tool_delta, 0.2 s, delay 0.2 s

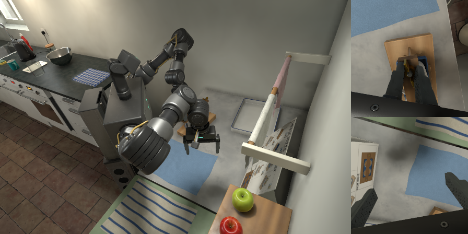R 11 695 561, 0 100 0, -100 0 6, 110. L -71 861 959, 0 100 1, -44 -1 90, 17. Base. Camera 1026, -10 66 75, 99 14 0

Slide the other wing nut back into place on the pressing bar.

R501500500 L501499499500500516498 B500500500
